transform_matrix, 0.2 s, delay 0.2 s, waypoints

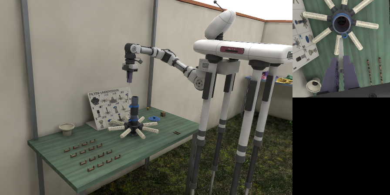R 597 390 411, 0 0 -100, -100 0 0, 9. Base. Camera -531 1436 744, 65 -71 -28, -72 -69 6
matrix: -0.005 -1.000 0.001 0.597 -1.000 0.005 -0.003 0.390 0.003 -0.001 -1.000 0.411; gripper: 0.009
base: 0.000 0.000 0.000

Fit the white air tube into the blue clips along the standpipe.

matrix: -0.012 -1.000 -0.005 0.583 -1.000 0.012 0.014 0.383 -0.014 0.005 -1.000 0.410; gripper: 0.006
base: -0.001 0.000 0.000
